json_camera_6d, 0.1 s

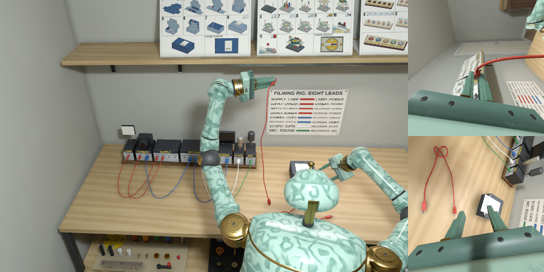R 558 177 1599, -44 42 79, -44 -87 22, 50. L 264 -213 1357, 98 -18 5, 8 64 77, 11. Base. Camera 1262, -4 -82 -57
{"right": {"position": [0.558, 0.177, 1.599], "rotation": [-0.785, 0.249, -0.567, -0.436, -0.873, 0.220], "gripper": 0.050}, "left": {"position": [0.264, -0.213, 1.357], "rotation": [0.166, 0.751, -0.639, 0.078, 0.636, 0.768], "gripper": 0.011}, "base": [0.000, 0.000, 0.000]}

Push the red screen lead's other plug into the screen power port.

{"right": {"position": [0.553, 0.174, 1.601], "rotation": [-0.800, 0.204, -0.565, -0.380, -0.900, 0.213], "gripper": 0.049}, "left": {"position": [0.248, -0.253, 1.309], "rotation": [0.211, 0.673, -0.709, 0.119, 0.702, 0.702], "gripper": 0.000}, "base": [0.000, 0.000, 0.000]}
